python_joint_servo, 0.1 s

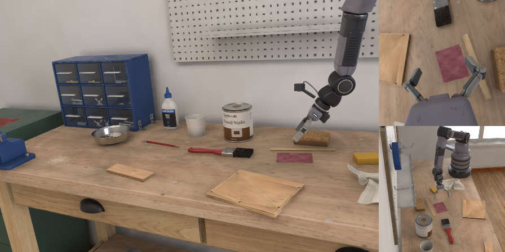R joints -7 58 111 -62 -32 -159, 472 155 81, 35 51 -79, 79 -61 -5, 92. Camera -445 760 477, 91 -28 -30, -32 -94 -9
arm.servo_j([-0.130, 1.010, 1.929, -1.087, -0.550, -2.767])
arm.gripper.move(0.092)

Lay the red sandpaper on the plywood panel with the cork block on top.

arm.servo_j([-0.102, 1.139, 1.821, -1.094, -0.609, -2.860])
